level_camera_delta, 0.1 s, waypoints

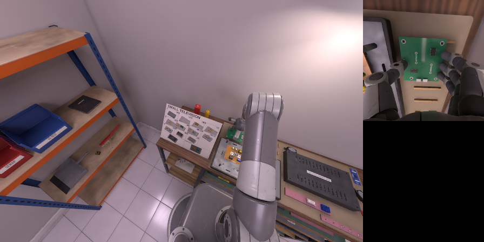R 448 847 536, 0 100 0, 45 0 89, 79, tips 0 -52 176, 30 50 178, 0 50 178, -30 50 178. Base. Head 28 52. Camera 1742, 0 79 62, 100 0 0

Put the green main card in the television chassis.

R510463481500500500485t500511499i500494499m500494499r500494499 E499500
